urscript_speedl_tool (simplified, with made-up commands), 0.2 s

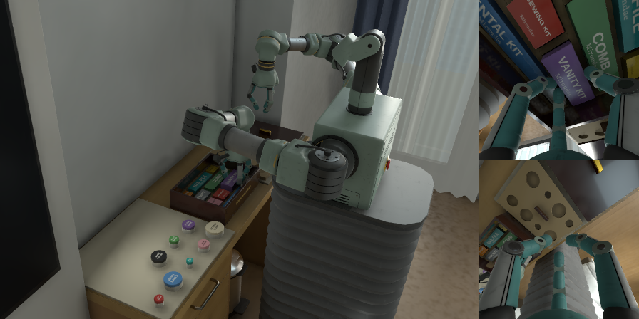R 124 758 1603, 0 100 0, 100 0 -9, 26, tips 0 -21 147, 18 10 147, -18 10 147. L 44 941 1398, 4 100 3, -91 2 41, 34, tips 0 50 147, 11 -6 147, -10 -6 147. Base. Camera 985, 3 52 85, 100 -5 0

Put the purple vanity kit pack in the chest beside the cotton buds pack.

right: speedl(in_tool([0.000, 0.000, 0.000, 0.00, 0.00, 0.00]), a=5)
right: rq_move(208)
right: set_thumb([0.000, 0.000, 0.000])
right: set_index([0.000, 0.000, 0.000])
right: set_middle([0.000, 0.000, 0.000])
left: speedl(in_tool([-0.001, -0.002, 0.004, -0.13, -0.02, 0.00]), a=5)
left: rq_move(201)
left: set_thumb([0.000, 0.000, 0.000])
left: set_index([0.000, 0.000, 0.000])
left: set_middle([0.000, 0.000, 0.000])
set_base([0.000, 0.000, 0.00])
